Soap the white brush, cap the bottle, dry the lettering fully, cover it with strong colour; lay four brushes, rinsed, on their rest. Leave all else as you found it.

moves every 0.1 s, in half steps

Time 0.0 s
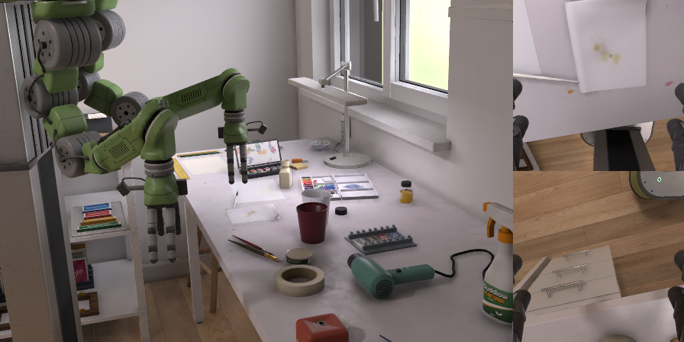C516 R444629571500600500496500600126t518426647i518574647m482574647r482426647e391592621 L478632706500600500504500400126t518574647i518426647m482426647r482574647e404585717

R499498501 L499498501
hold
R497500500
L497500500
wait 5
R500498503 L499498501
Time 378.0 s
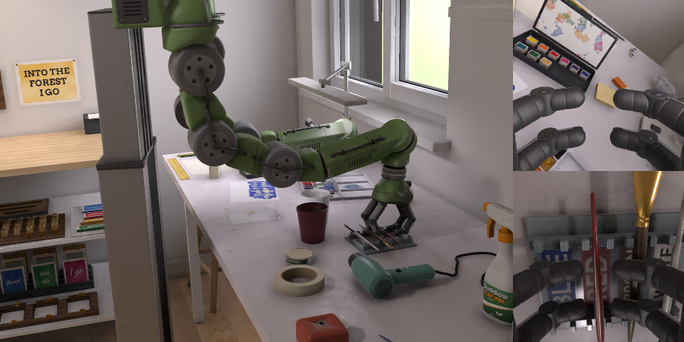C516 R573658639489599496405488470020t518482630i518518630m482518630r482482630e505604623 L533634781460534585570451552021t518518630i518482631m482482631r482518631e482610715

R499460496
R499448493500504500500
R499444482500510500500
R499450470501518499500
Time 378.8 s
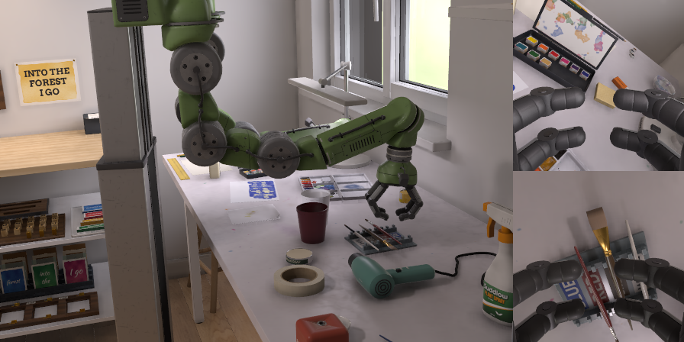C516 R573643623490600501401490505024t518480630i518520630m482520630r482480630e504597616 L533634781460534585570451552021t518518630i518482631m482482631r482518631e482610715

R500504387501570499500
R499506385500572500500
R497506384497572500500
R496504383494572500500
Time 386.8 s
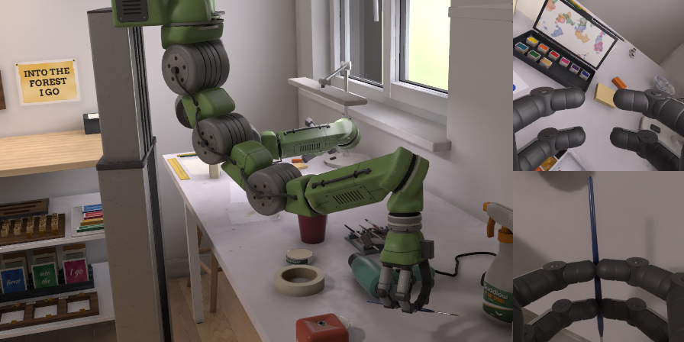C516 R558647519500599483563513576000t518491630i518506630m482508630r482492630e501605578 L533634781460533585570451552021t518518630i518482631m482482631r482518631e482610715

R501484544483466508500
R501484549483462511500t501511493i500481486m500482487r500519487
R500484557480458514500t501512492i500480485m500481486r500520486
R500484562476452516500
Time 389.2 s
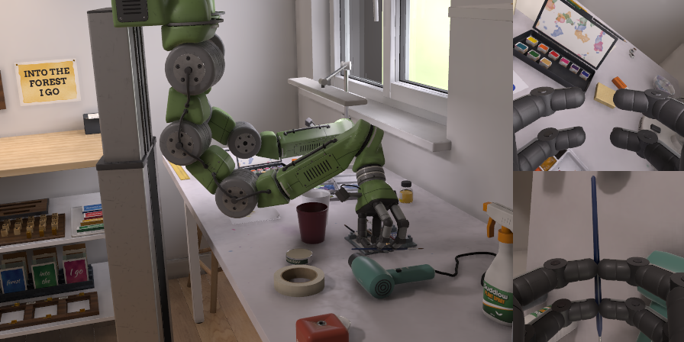C516 R556635559509577437456560567000t519492630i518507630m482507630r482492630e481617610 L533634781460534585570451552021t518518630i518482631m482482631r482518631e482610715

R480474554483466514500
R472468565479456516500
R466466568477454517500
R463466565477454514500
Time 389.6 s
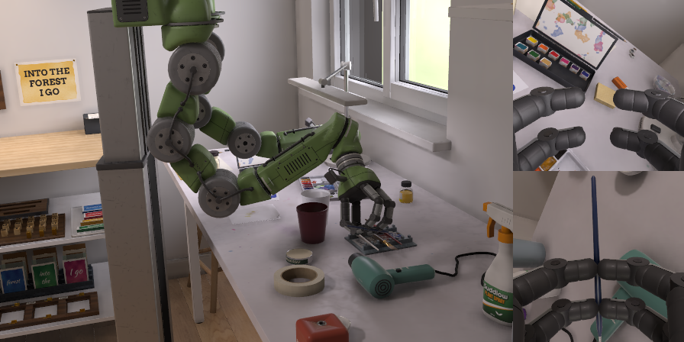C516 R551628572520569430432561540000t519492630i518507630m482507630r482492630e468617613 L533634781460534585570451552021t518518630i518482631m482482631r482518631e482610715

R463466565479454513500
R462466566479454513500
R460466571479454513500
R460468576476450513500
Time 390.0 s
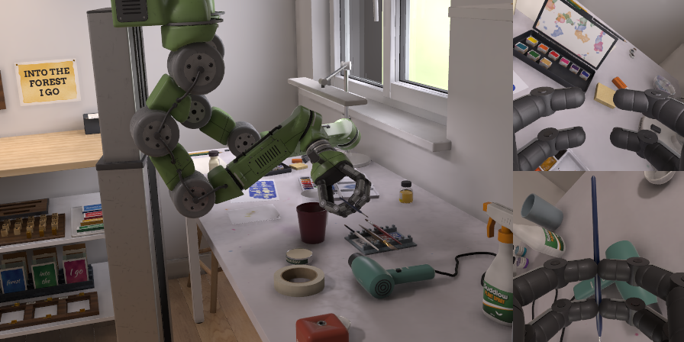C516 R544620587539560430418558504000t519492630i518507630m482507630r482492630e452616610 L533634781460534585570451552021t518518630i518482631m482482631r482518631e482610715

R463472585473446516500
R467476592473442518500
R474482596472438520500
R480486599472438520500
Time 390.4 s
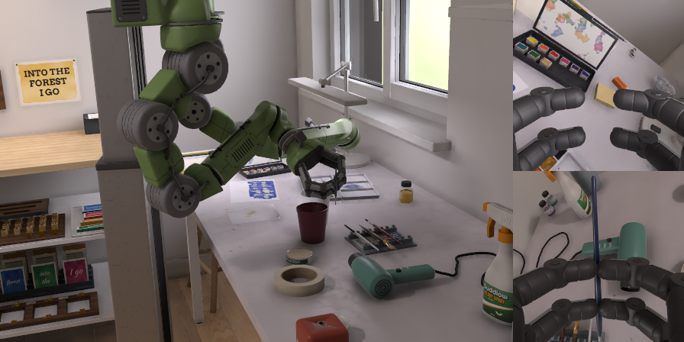C516 R537615607561553441421543457000t519492630i518507630m482507630r482492630e445612599 L533634781460534585570451552021t518518630i518482631m482482631r482518631e483610715

R486494599472438520500e517498469
R491500596472440517500e521506482
R494504590472444514500e521504487
R497506585475448511500e517500492
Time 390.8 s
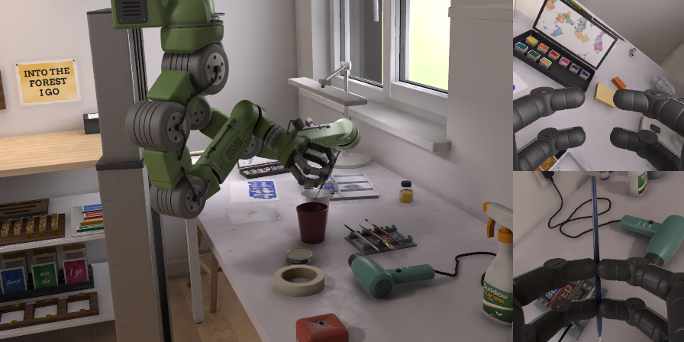C516 R536614628576550460444520420000t519492630i518507630m482507630r482492630e449612594 L533634781460534585570451552021t518518630i518482631m482482631r482518631e482611715

R498512575476452507500t499517487i501472474m501474477r501528476e513502493
R498518564479458504500e510508493 Le500500500
R498530549483468503500
R499542538487476501500
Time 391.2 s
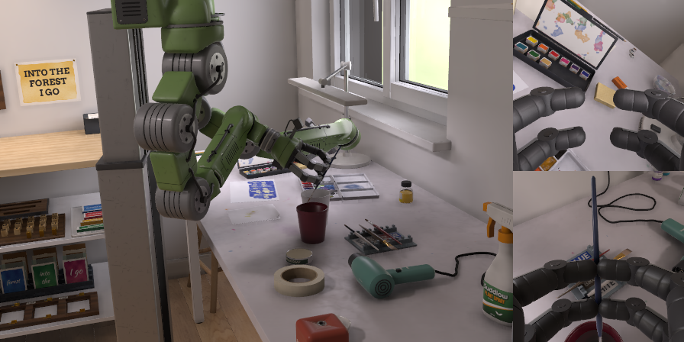C516 R536618643584548476470503405000t518492630i518507630m482508630r482492630e452613593 L533634781460534585570451552021t518518630i518482631m482482631r482518631e482611715

R499552524493484499500
R497556511496492499500
R497552503
R497544500
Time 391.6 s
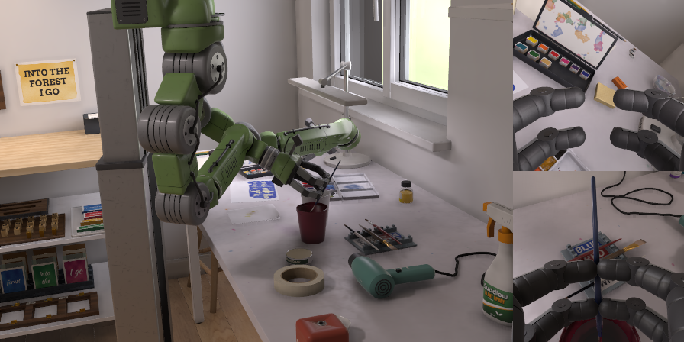C516 R536630646586547480477499403000t518492630i518507630m482508630r482492630e451615590 L533634781460534585570451552021t518518630i518482631m482482631r482518631e482611715

R497530500
R497516500
hold
hold
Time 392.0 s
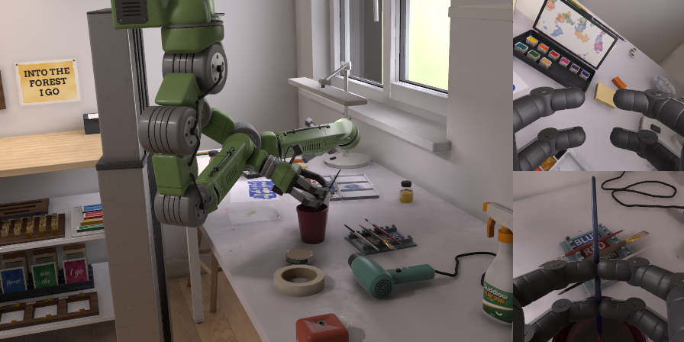C516 R536634646586547480477499403000t518492630i518507630m482508630r482492630e451615589 L533634781460534585570451552021t518518630i518482631m482482631r482518631e482611715

hold
R504500521
R504500535
R489498511
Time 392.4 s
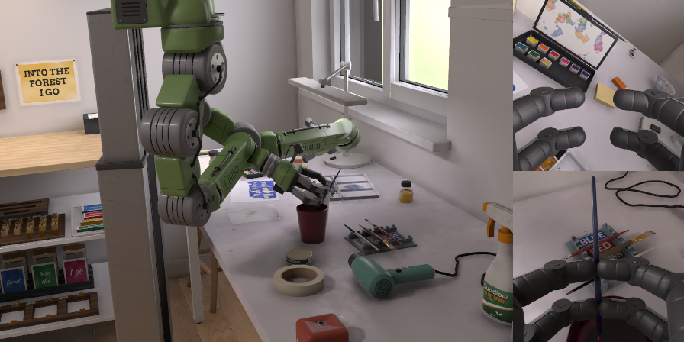C516 R537634650586547480477499403000t518492630i518507630m482508630r482492630e453616593 L533634781460534585570451552021t518518630i518482631m482482631r482518631e482611715

R475498474
R483498452
R504498451
R523500486
